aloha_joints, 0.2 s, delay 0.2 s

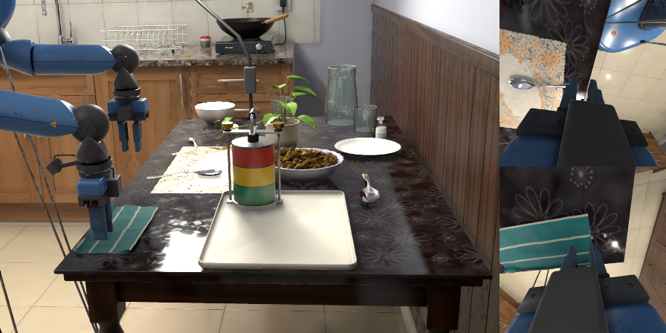R joints -13 -14 90 3 -76 12, 325 -147 45, 0 6 -100, -1 -100 -6, 26. L joints 9 -22 109 0 -87 -100, 291 248 112, 0 0 -100, -100 2 0, 24. Torso joints 834. Base. Camera 707 -1274 525, -7 95 -29, 100 6 -3
[0.151, -0.386, 1.909, 0.000, -1.521, -1.738, 0.25, -0.221, -0.238, 1.578, 0.060, -1.328, 0.214, 0.28, 0.834, 0.000, 0.000, 0.000]

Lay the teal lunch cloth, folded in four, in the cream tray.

[0.151, -0.386, 1.909, 0.000, -1.521, -1.738, 0.25, -0.218, -0.209, 1.449, 0.065, -1.225, 0.202, 0.45, 0.834, 0.000, 0.000, 0.000]
